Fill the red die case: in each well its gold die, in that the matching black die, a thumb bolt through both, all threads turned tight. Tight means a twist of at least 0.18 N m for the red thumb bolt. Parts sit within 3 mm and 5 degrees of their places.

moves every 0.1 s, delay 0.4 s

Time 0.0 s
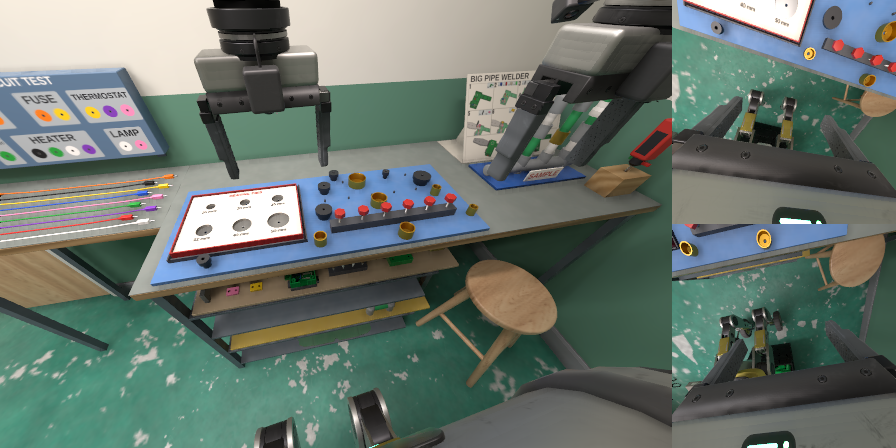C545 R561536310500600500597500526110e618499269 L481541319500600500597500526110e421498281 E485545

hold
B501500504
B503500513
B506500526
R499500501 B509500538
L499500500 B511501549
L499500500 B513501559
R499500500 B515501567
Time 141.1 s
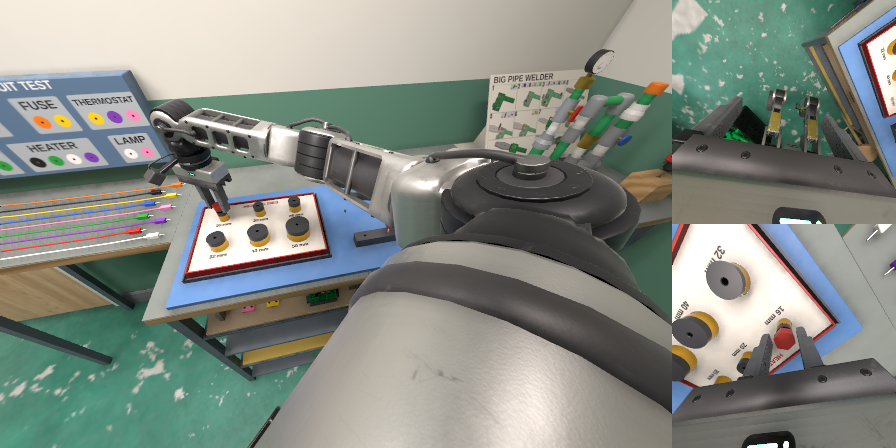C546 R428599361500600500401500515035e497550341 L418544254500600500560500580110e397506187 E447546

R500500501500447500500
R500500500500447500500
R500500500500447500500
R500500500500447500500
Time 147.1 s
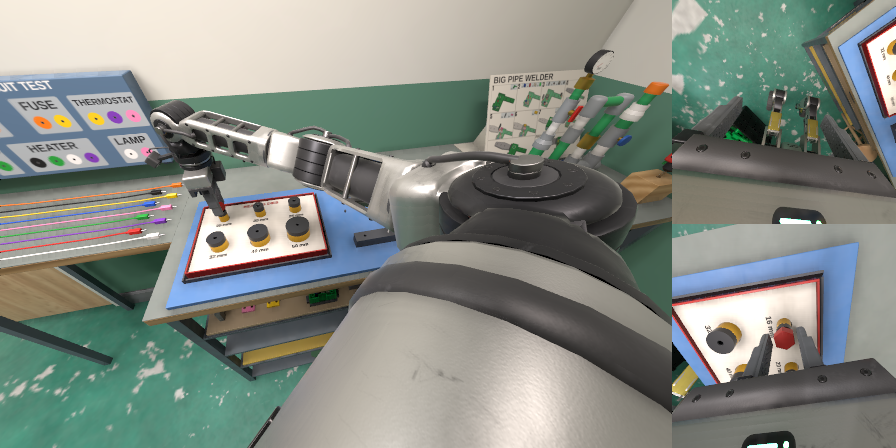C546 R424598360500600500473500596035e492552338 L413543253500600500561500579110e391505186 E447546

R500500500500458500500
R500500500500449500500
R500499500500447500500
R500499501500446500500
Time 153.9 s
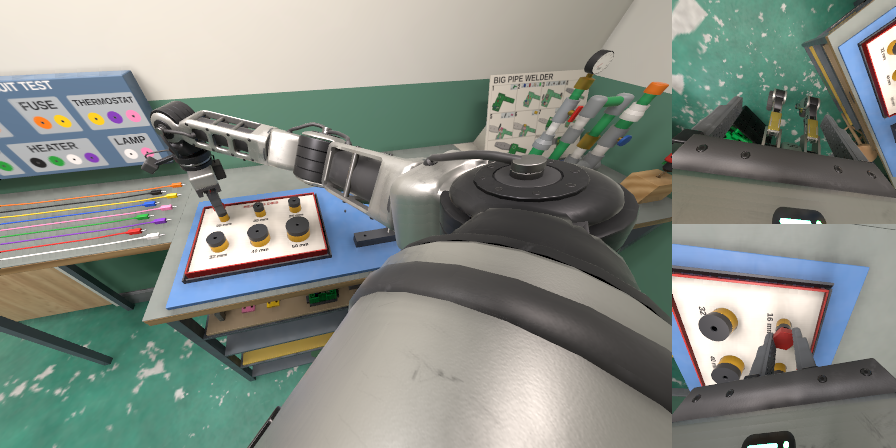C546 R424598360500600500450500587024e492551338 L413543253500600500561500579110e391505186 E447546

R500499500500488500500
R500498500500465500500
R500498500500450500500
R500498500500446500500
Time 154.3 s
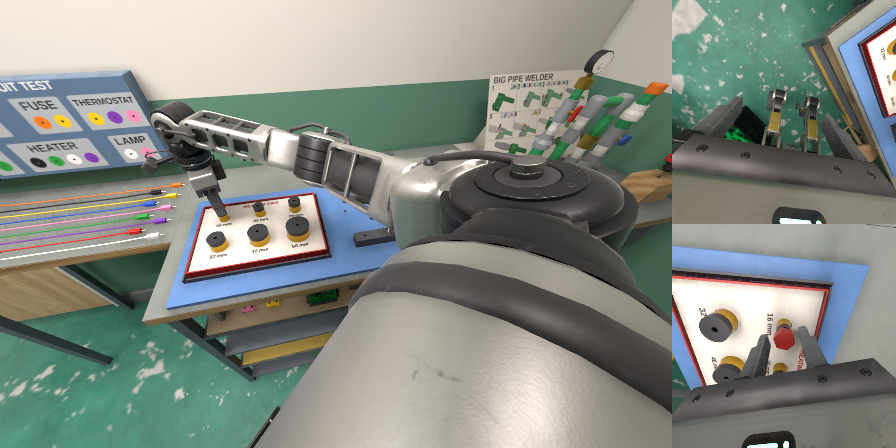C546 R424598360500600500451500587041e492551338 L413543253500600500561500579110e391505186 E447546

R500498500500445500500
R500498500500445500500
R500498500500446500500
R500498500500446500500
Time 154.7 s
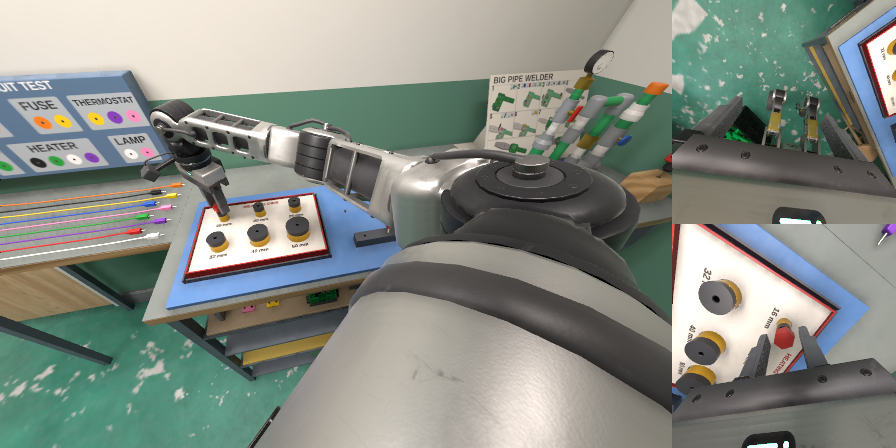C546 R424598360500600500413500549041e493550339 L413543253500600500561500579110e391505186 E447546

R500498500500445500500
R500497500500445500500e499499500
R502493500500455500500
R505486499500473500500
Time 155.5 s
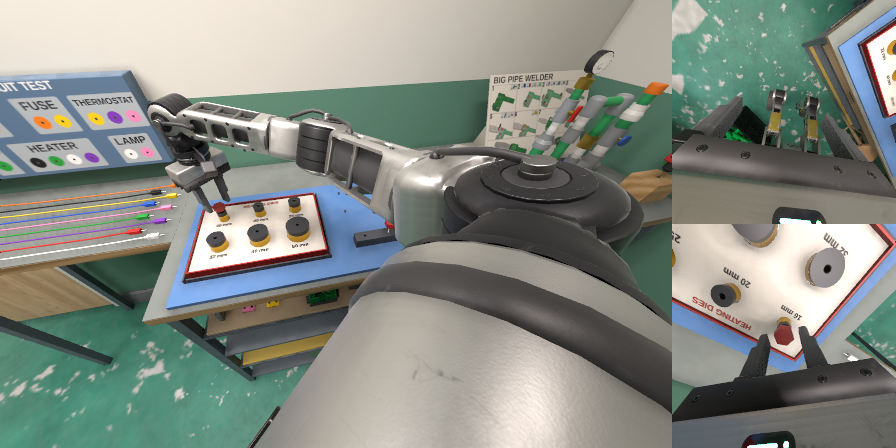C546 R424594360500600500449500414041e493546340 L413543253500600500561500579110e391505186 E447546

R552500494499485499500
R554501493499486500500
R554501493499486500500
R553502493499485499500
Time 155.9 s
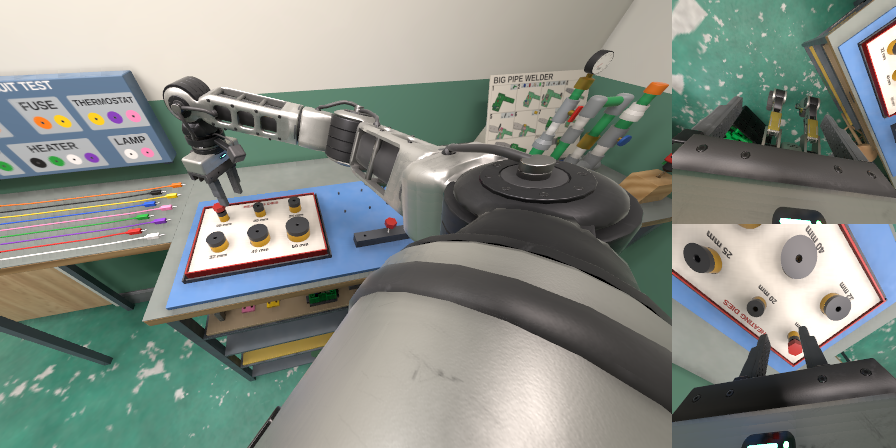C546 R441588358500600501471501404041e511546347 L413543253500600500561500579110e391505186 E447546

R553503493500485499500
R553502493500486500500
R553502493499486500500
R553502494499485499500
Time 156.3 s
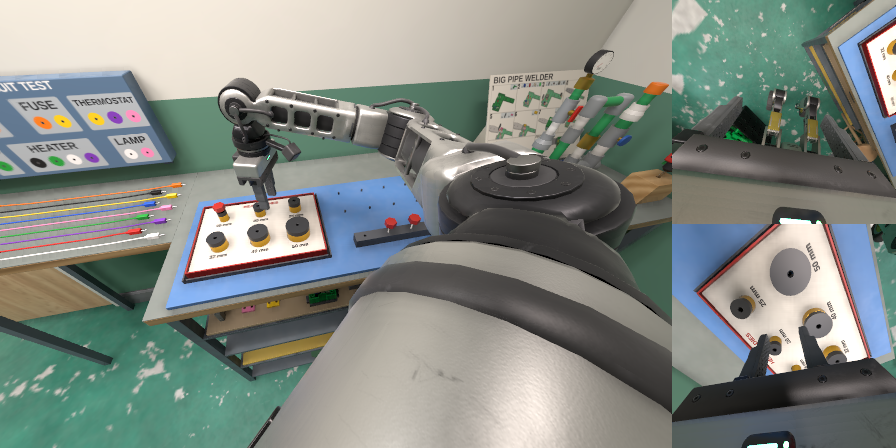C546 R461588355500600500490500401041e530545349 L413543253500600500561500579110e391505186 E447546

R553502494500485499500
R553501493500486500500
R552501493499486500500
R552501494499485499500
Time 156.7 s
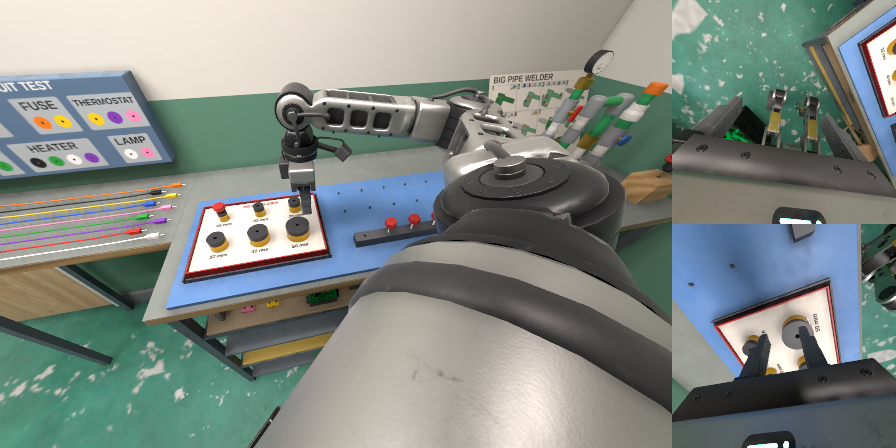C546 R485589352500600500512500401041e554540346 L413543253500600500561500579110e391505186 E447546

R550502494500485499500e536472463
R546502495500486500500e531476462
R539501496499486500500
R531500496499485500500
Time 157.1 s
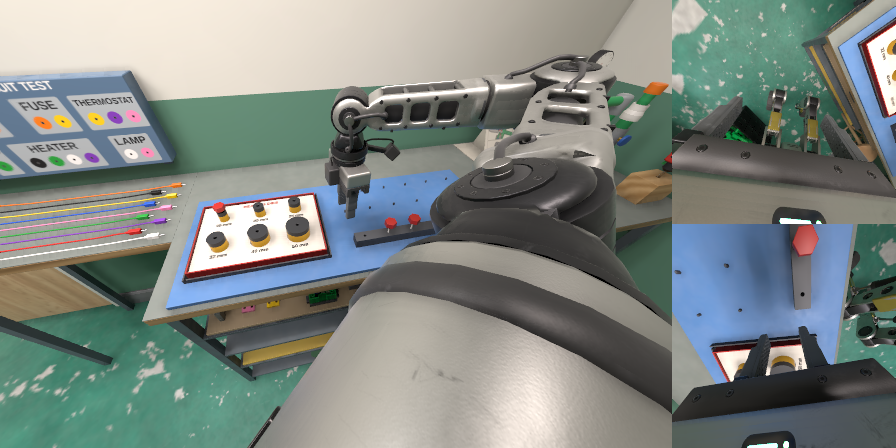C546 R508590348500600500534500406041e575527335 L413543253500600500561500579110e391505186 E447546

R522501497500486500500
R514501498500489500500
R507500500500493499500
R503500500500497499500
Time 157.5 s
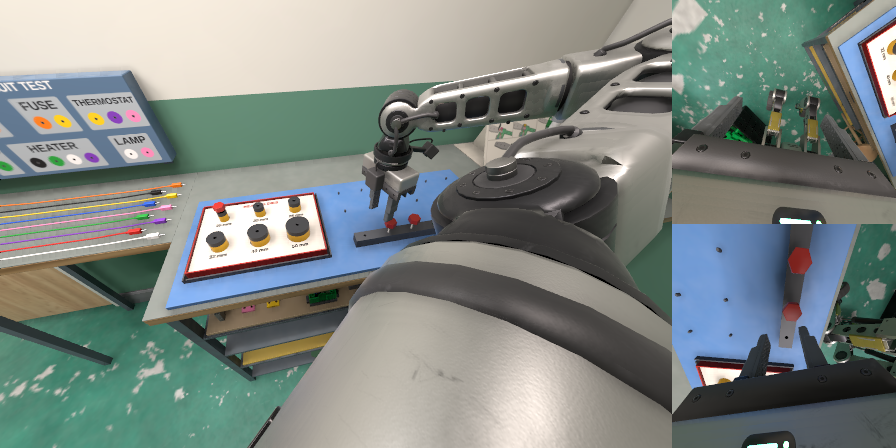C546 R532591347500600500557500418041e595515318 L418544254500600500560500580110e397506187 E447546

hold
R500500500
hold
hold
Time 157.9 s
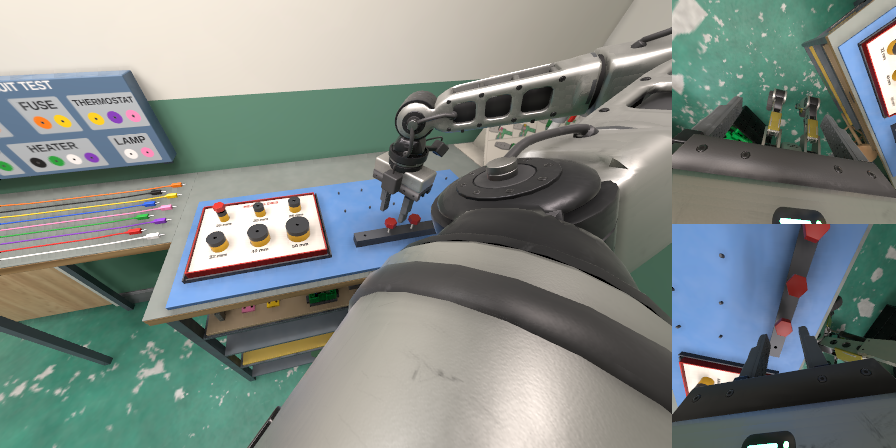C546 R536592347500600500566500425041e596513314 L418544254500600500560500580110e397506187 E447546

R500506500
R500512500
R500515500
R500516500
R500513500
R500509500
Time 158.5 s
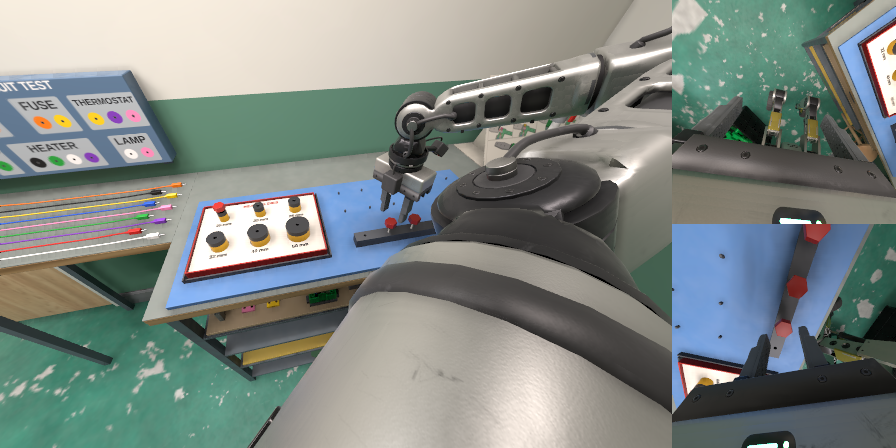C546 R536593347500600500566500425041e596514315 L418544254500600500560500580110e397506187 E447546

R500504500
hold
hold
R500500500500501500460
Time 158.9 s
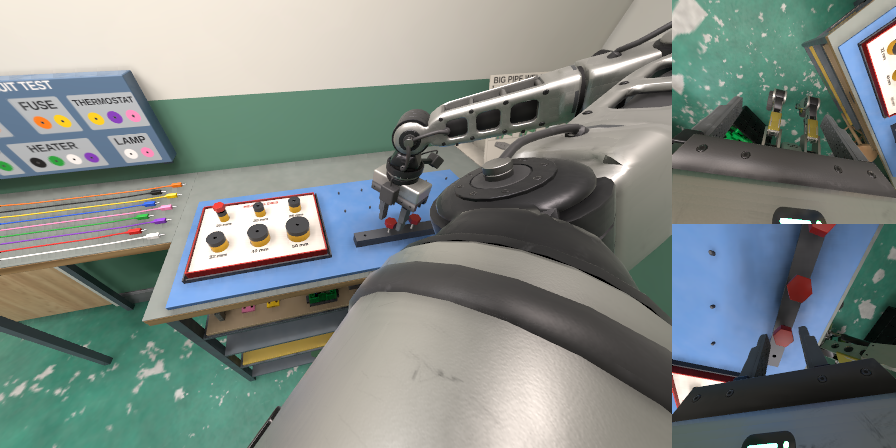C546 R536599347500600500566500425041e595514317 L418544254500600500560500580110e397506187 E447546

hold
hold
hold
R500495500
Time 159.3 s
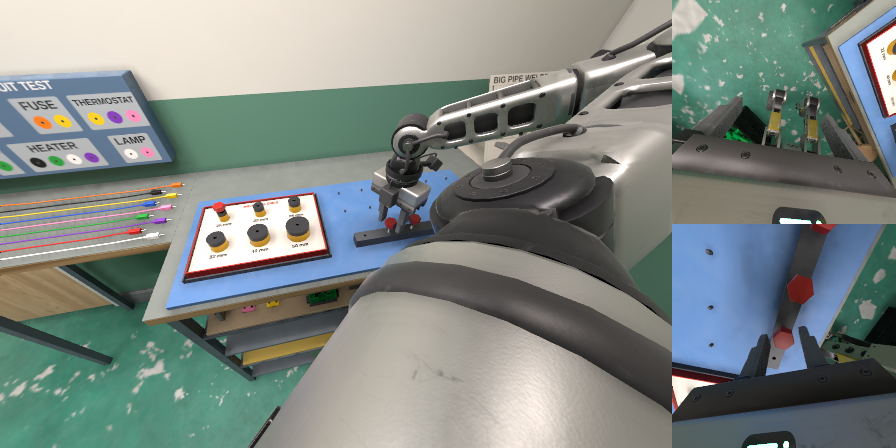C546 R536600347500600500565500424041e594514318 L418544254500600500560500580110e397506187 E447546

R500486500
R494478502500496500500
R484476504500491500500
R469481507500486501500
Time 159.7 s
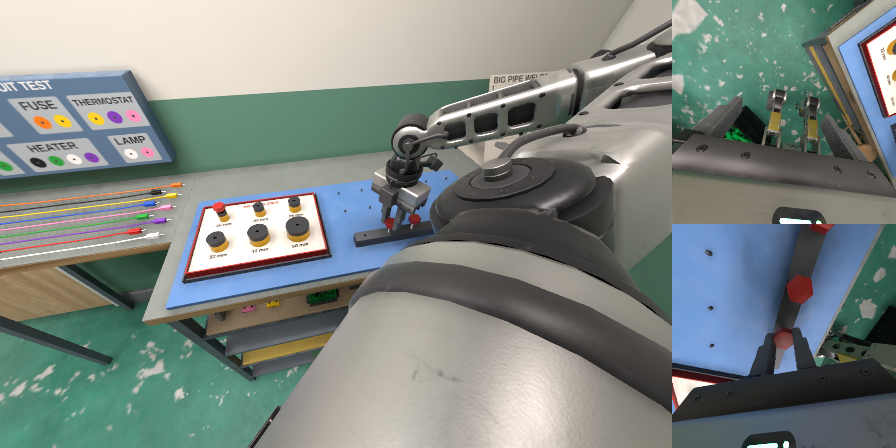C546 R536599347500600500565499424024e595514317 L418544254500600500560500580110e397506187 E447546

R459489509500483501500
R453494510500481500500
R451497511500481500500
R451498510500481500500
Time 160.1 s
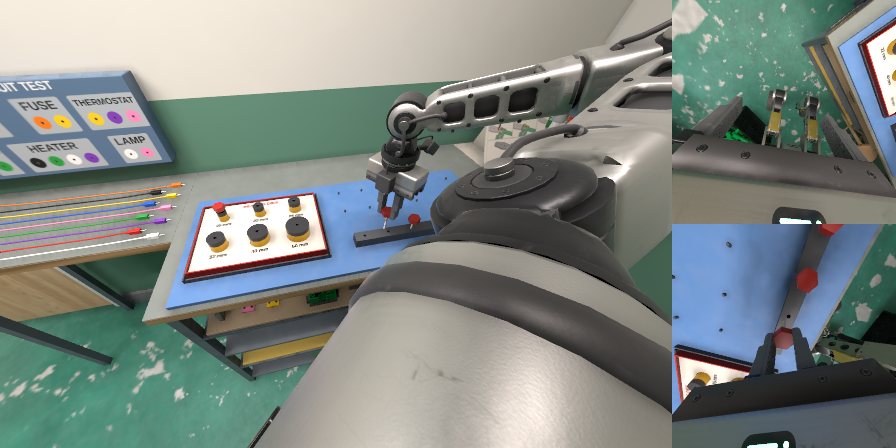C546 R529590349500600500574500433024e593516321 L418544254500600500560500580110e397506187 E447546

R452499510501482500500
R451498510501482501500
R451498511500481501500e454526522
R451498511500481500500e452521518
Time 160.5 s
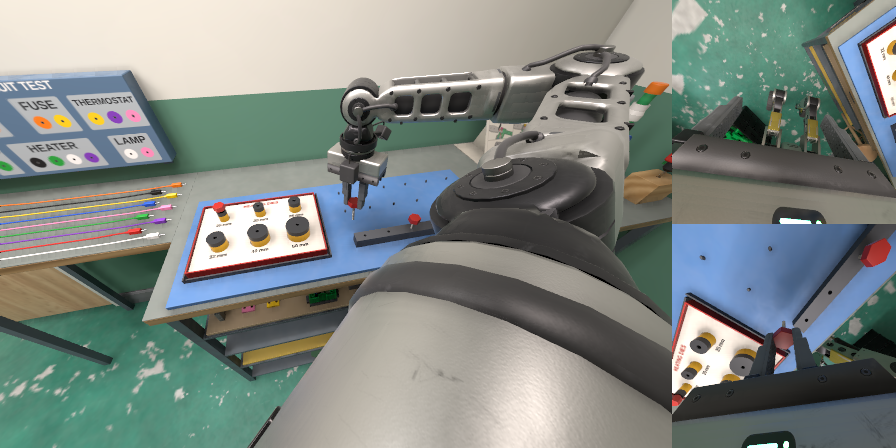C546 R511588353500600499589499453024e583526334 L418544254500600500560500580110e397506187 E447546

R451498510501481500500e451517514
R452499510501481500500e451514510
R452499510500482500500e449508507
R454498510500482500500e453505503
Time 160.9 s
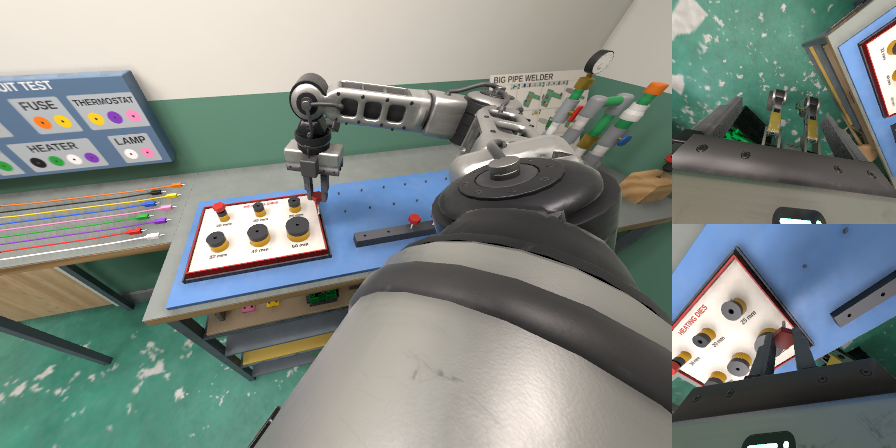C546 R483586357500600499599500483024e553540346 L413543253500600500561500579110e391505186 E447546

R458498509501481501500
R465499508501481501500
R472499506500482500500
R480499504500483500500
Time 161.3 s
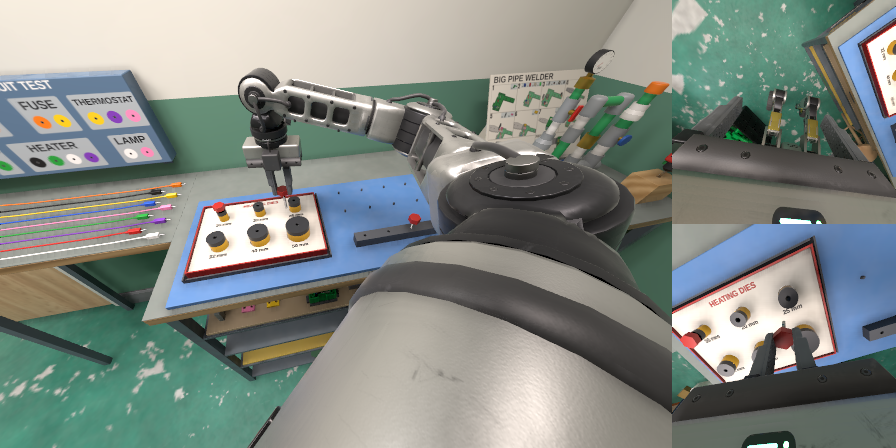C546 R466586363501600499599499512024e535545351 L418544254500600500560500580110e397506187 E447546

R487499503500486501500
R493500502500491501500
hold
hold
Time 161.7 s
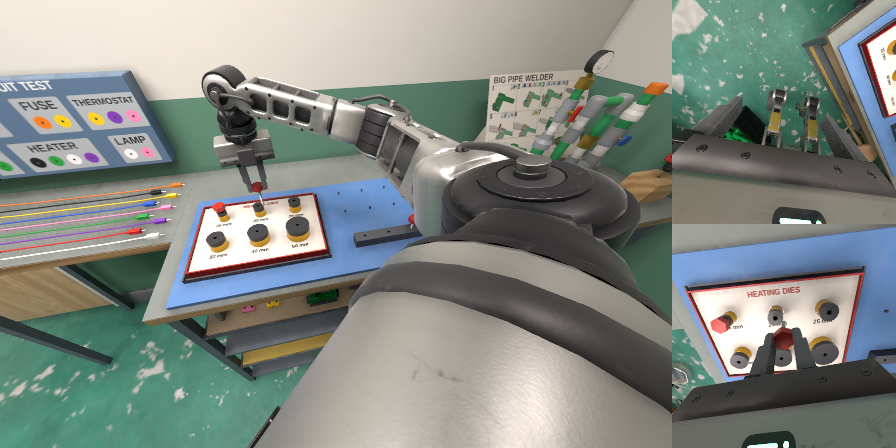C546 R449585364501600500592499539024e518544349 L413543253500600500561500579110e391505186 E447546

hold
hold
hold
R500501500
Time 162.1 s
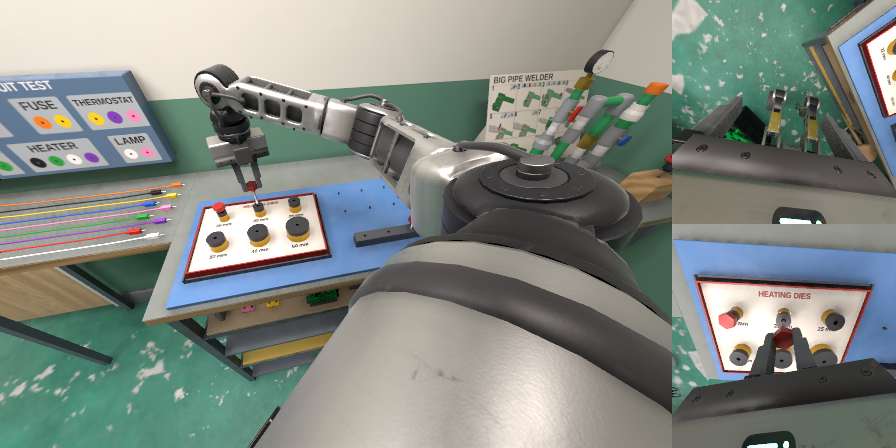C546 R447585365500600500589500546024e516544349 L413543253500600500561500579110e391505186 E447546

R500503499
R500505499
R500507500
R500509500
R500511500
R500513500
R500515500
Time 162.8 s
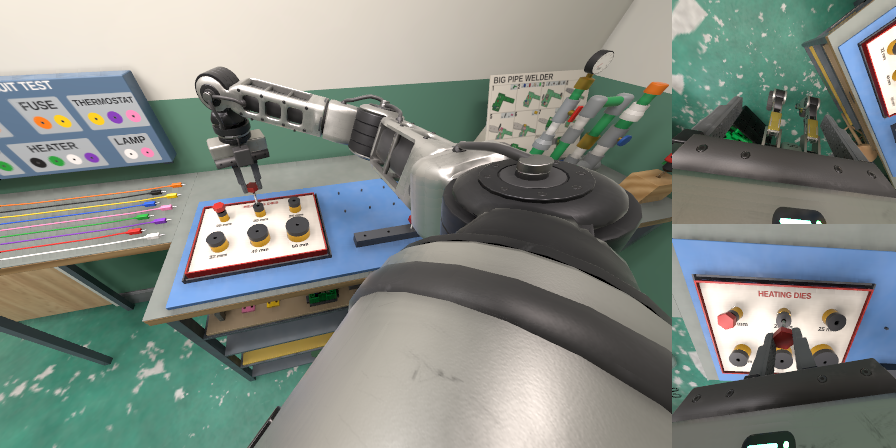C546 R447587364500600500589500546024e516544349 L413543253500600500561500579110e391505186 E447546

R500514500
R500512501
R500509501
R500507500
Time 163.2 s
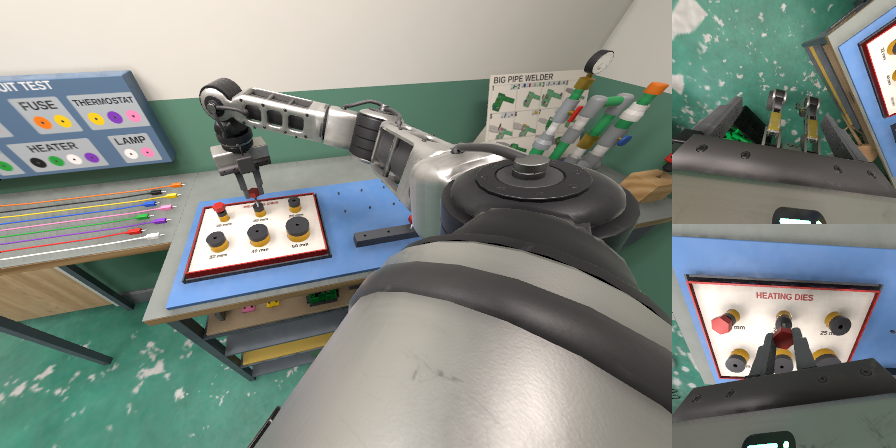C546 R447592365500600500589500546024e517547348 L413543253500600500561500579110e391505186 E447546

hold
hold
R500501500500522500500
R500500500500545500500
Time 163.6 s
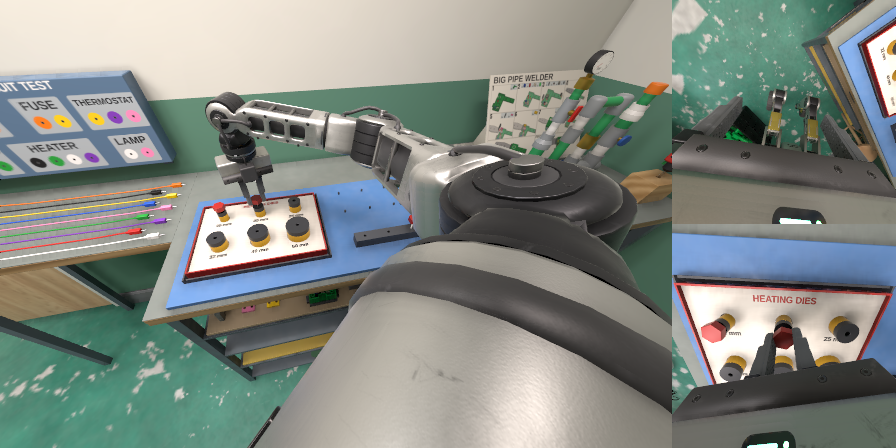C546 R447597365500600500589500546024e517548348 L413543253500600500561500579110e391505186 E447546

R500500500500553500500
R500500500500553500500
R500500500500554500500
R500500500500554500500
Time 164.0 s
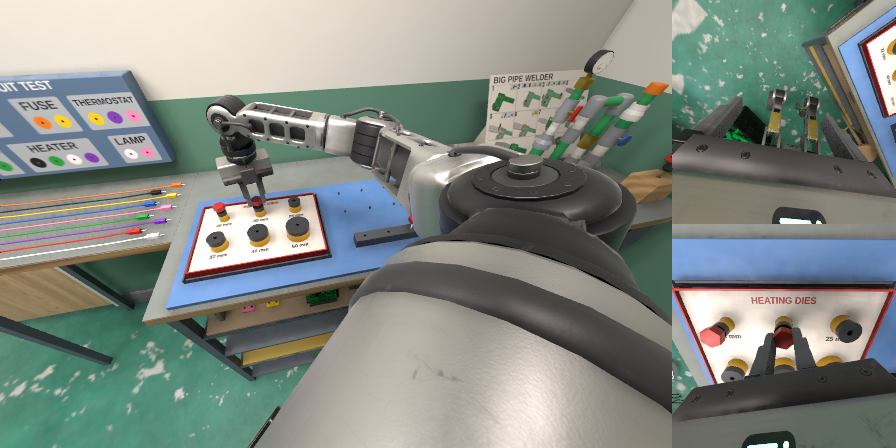C546 R447597365500600500594500534024e517548348 L413543253500600500561500579110e391505186 E447546

R500500500500554500500
R500500500500554500500
R500500500500553500500
R500499500500553500500
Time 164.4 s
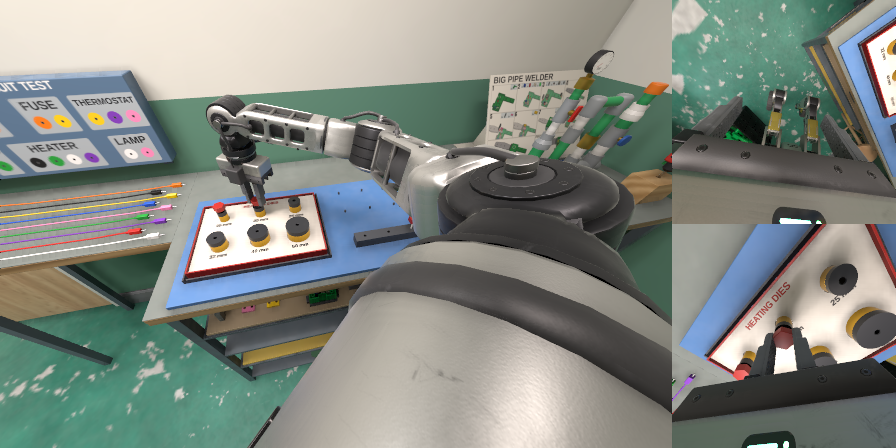C546 R447597365500600500585500447024e517550347 L413543253500600500561500579110e391505186 E447546

R500499500500554500500
R500499500500554500500
R500499500500554500500
R500499500500554500500e497508497
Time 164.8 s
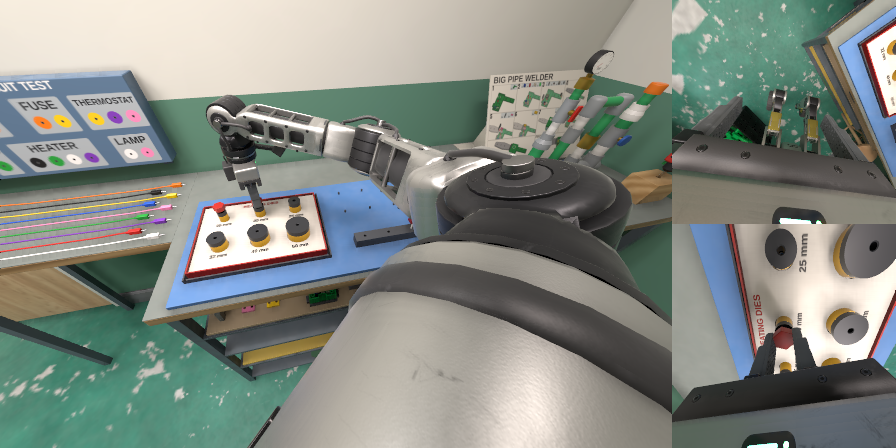C546 R447597365500600500520500402024e516552347 L413543253500600500561500579110e391505186 E447546

R501499500500554500500
R501499500500554500500
R501499500500553500500
R500498500500553500500
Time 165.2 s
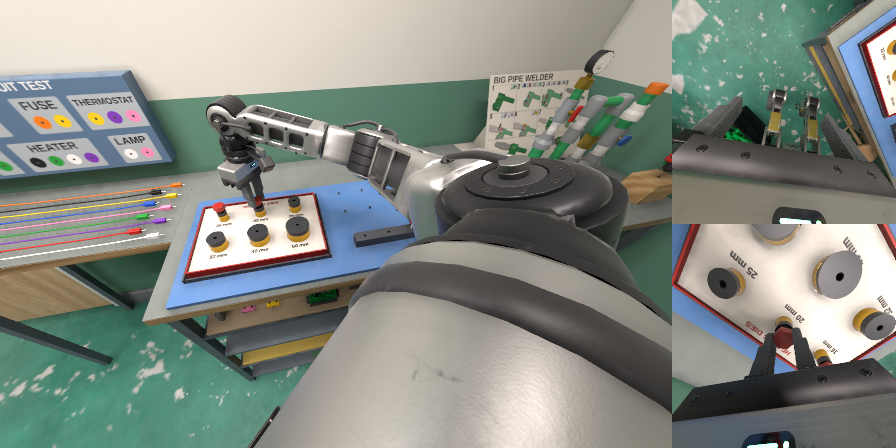C546 R447597365500600500442500418024e515555346 L413543253500600500561500579110e391505186 E447546

R500498499500554500500
R500498499500554500500e500501499
R500498499500554500500
R500498499500554500500
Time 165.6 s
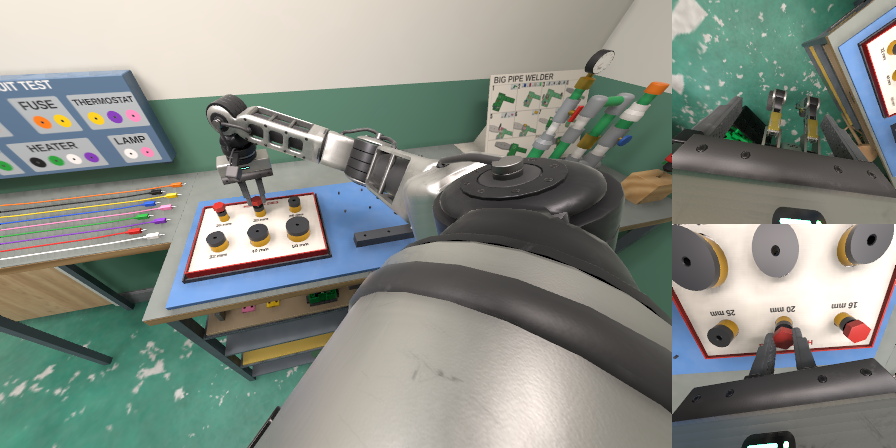C546 R451598366500600500403500475024e520558347 L418544254500600500560500580110e397506187 E447546

R500498499500554500500e501498501
R500498499500550500500
R500498499500531500500
R500498499500511500500
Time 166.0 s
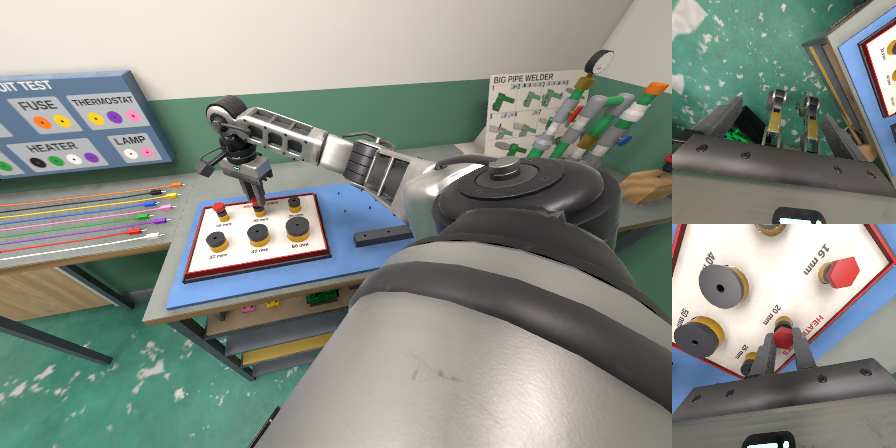C546 R447597365500600500422500562024e514559344 L413543253500600500561500579110e391505186 E447546

hold
hold
R500498499500500500511
hold
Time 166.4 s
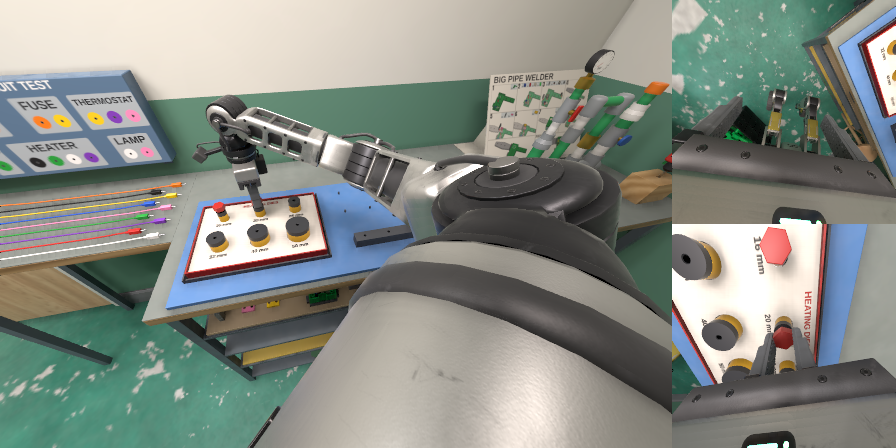C546 R452598366500600500468500595024e519560346 L418544254500600500560500580110e397506187 E447546

hold
hold
R500501501500496500500
R500500501500477500500
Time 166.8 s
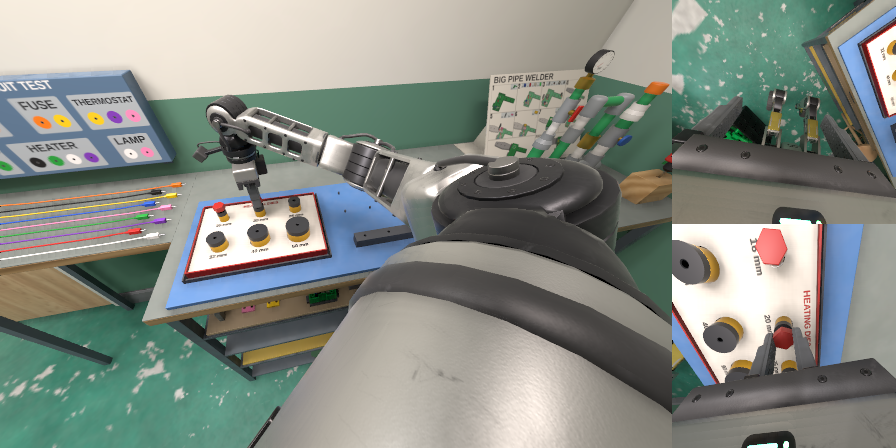C546 R451598366500600500469500595035e519560346 L418544254500600500560500580110e397506187 E447546

R500500500500458500500
R500500500500449500500
R500500500500447500500
R500500500500447500500
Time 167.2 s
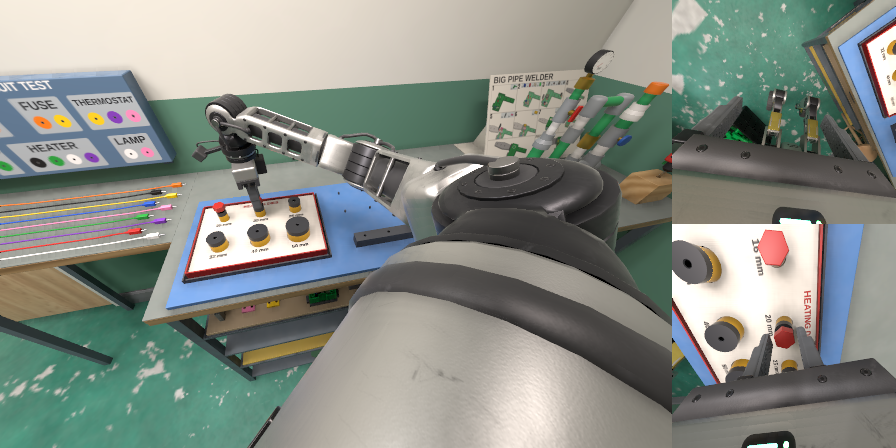C546 R451598366500600500462500593035e519559346 L418544254500600500560500580110e397506187 E447546

R500501500500447500500
R500500501500447500500
R500500500500447500500
R500500500500446500500
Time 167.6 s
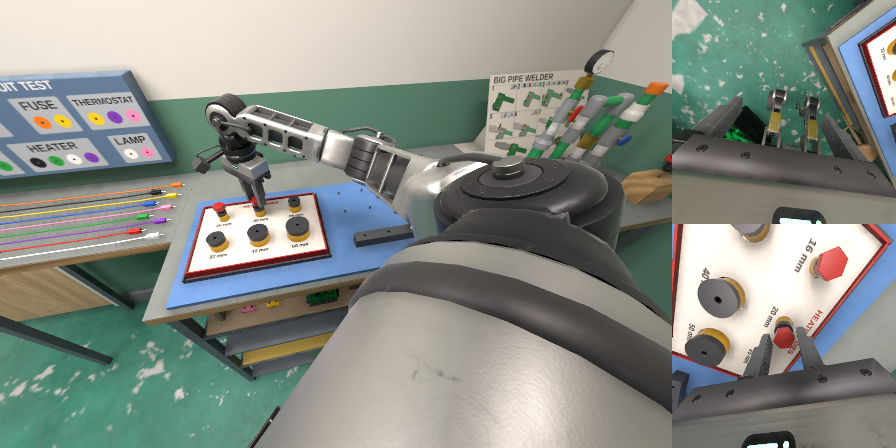C546 R451598366500600500413500550035e520557347 L418544254500600500560500580110e397506187 E447546

R500500500500446500500
R500500500500447500500
R500500500500447500500
R500500500500447500500
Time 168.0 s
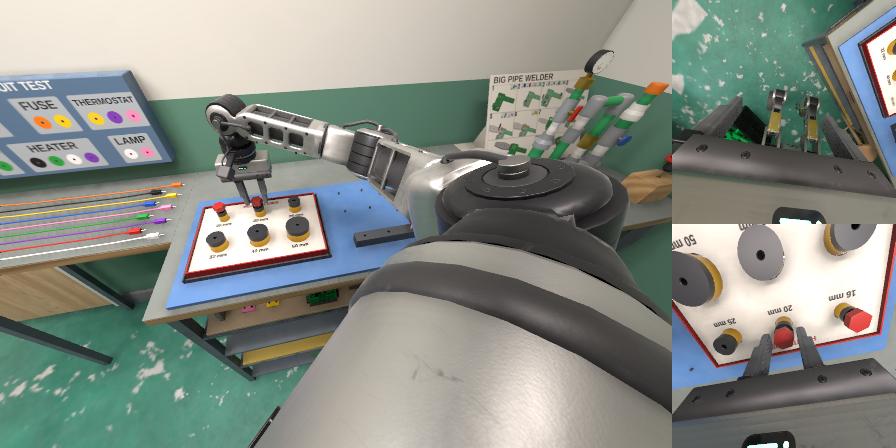C546 R451598366500600500407500463035e520554348 L418544254500600500560500580110e397506187 E447546

R500500500500447500500
R500500500500447500500
R500500500500447500500
R501501500500447500500
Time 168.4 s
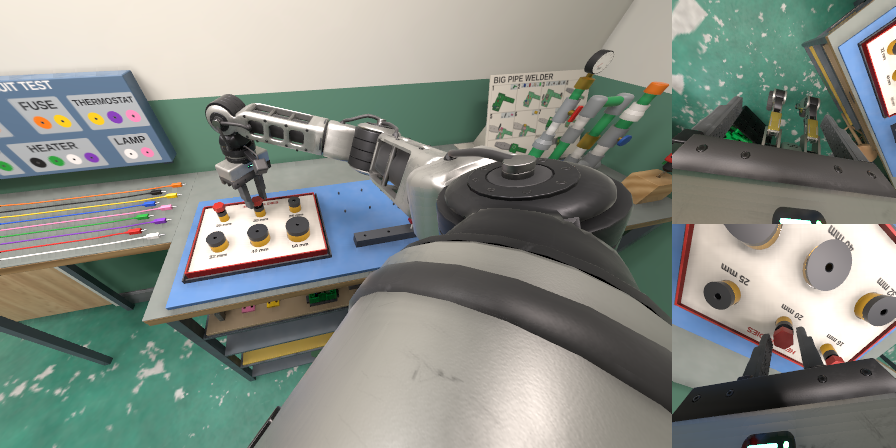C546 R451598366500600500463500407035e521551349 L418544254500600500560500580110e397506187 E447546

R500500500500447500500
R500500500500447500500
R500500500499447500500
R500501500500446499500
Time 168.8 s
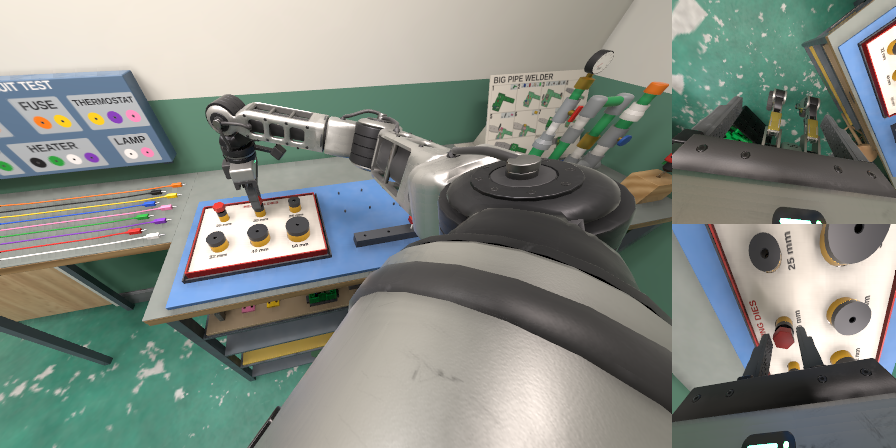C546 R451598366500600500532500405035e521550349 L418544254500600500560500580110e397506187 E447546

R500500500500446500500
R500500500500447500500
R500500500500447500500
R500500500500447500500
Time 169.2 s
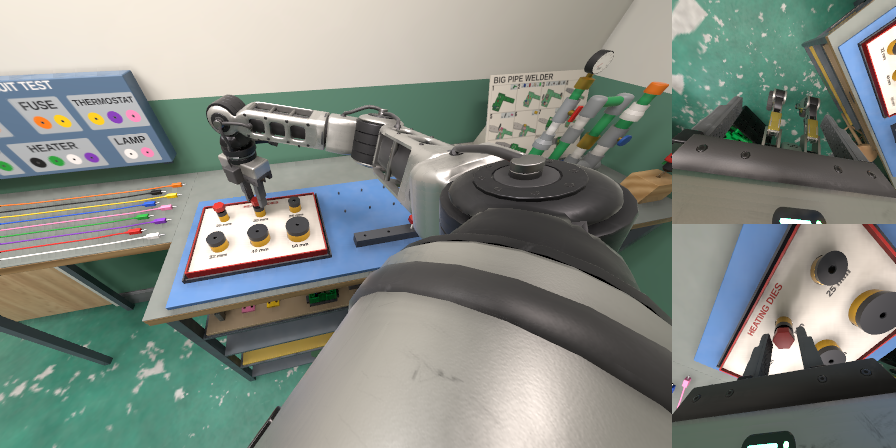C546 R451598366500600500590500457035e522548350 L418544254500600500560500580110e397506187 E447546

R500500500500451500500
R500500500500469500500
hold
hold
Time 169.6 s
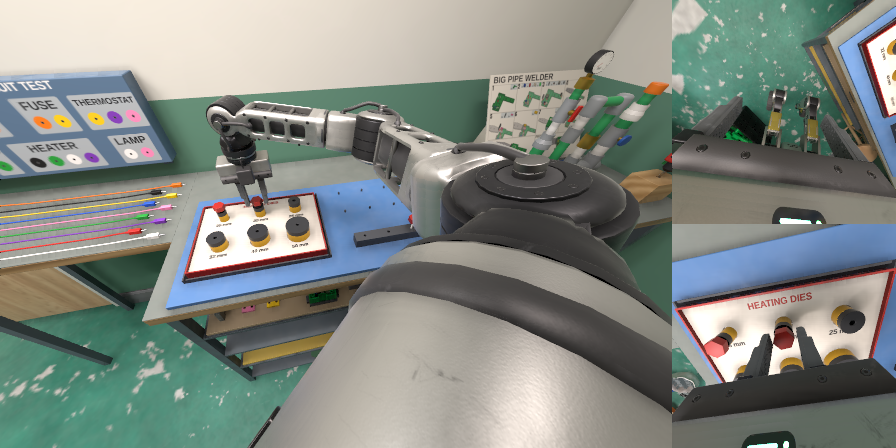C546 R451598366500600500589500545035e522547350 L418544254500600500560500580110e397506187 E447546

R500500500500500500500
hold
R500500500500500500465
hold
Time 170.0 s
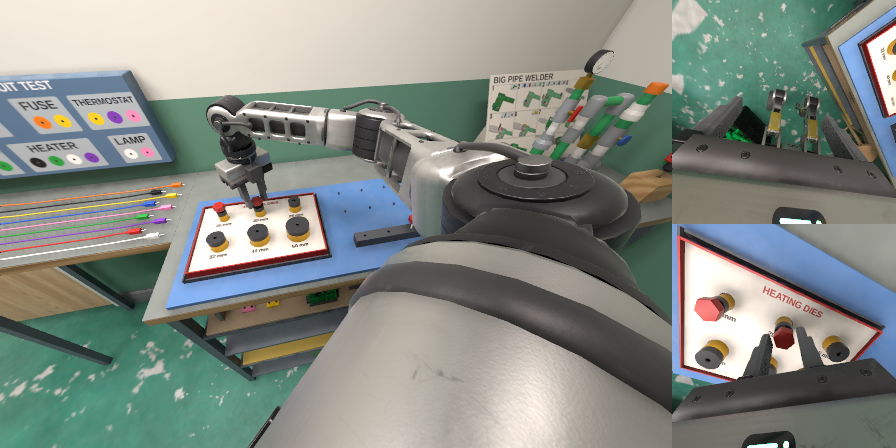C546 R451598366500600500566500575035e522546350 L418544254500600500560500580110e397506187 E447546

hold
hold
R500500500500504500500
R500500500500522500500
R500500500500542500500
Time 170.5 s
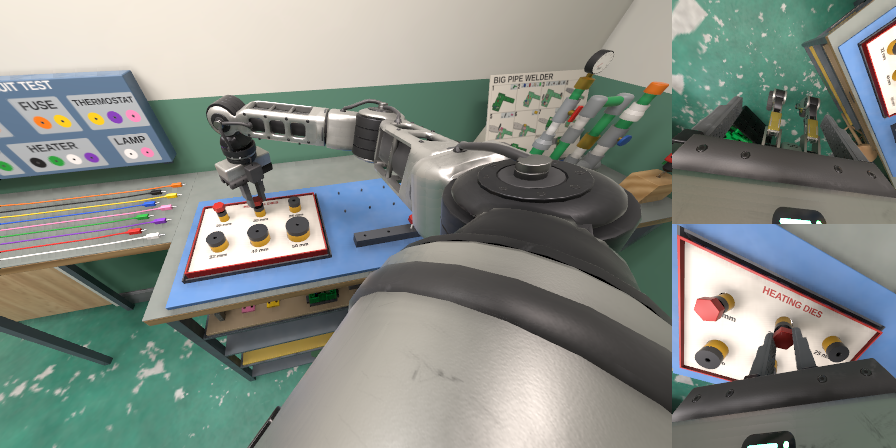C546 R451598366500600500566500575024e522546350 L418544254500600500560500580110e397506187 E447546

R500500500500551500500
R500500500500553500500
R500500500500553500500
R500500500500553500500
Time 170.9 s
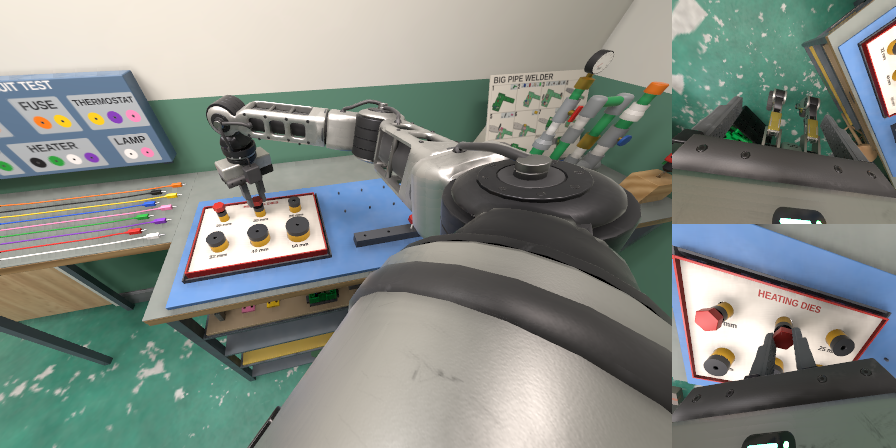C546 R451598366500600500582500558024e522547350 L418544254500600500560500580110e397506187 E447546

R500500500500554500500
R500500500500554500500
R500500500500553500500
R500500500500553500500
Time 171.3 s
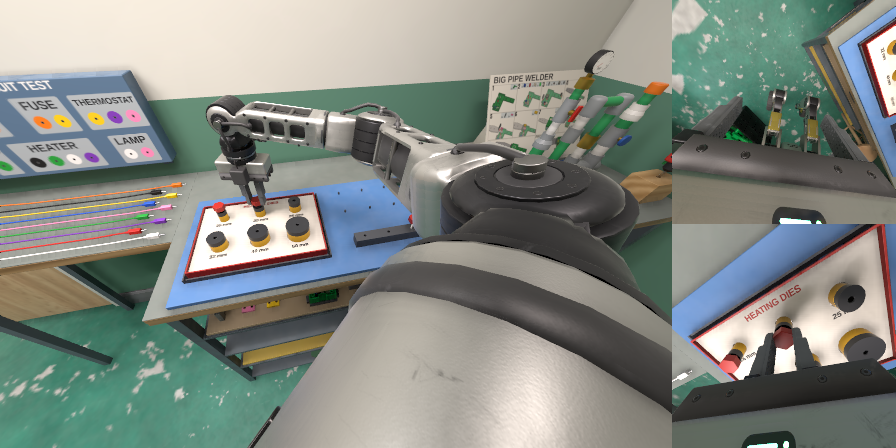C546 R451598366500600500596500472024e521548350 L418544254500600500560500580110e397506187 E447546

R500500500500553500500
R500500500500553500500
R500500500500553500500
R501500500500553500500
